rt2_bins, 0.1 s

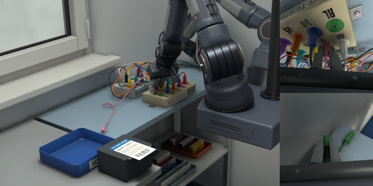R 421 -423 16, -61 -57 -56, -68 73 0, 13. L 431 43 62, 48 -28 -83, 50 86 0, 13. Base. Camera -616 1417 707, 59 -72 -36, -78 -63 -3

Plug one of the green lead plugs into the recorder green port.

0 128 128 128 128 128 128 254 128 128 128 128 128 128 196 128 128 128
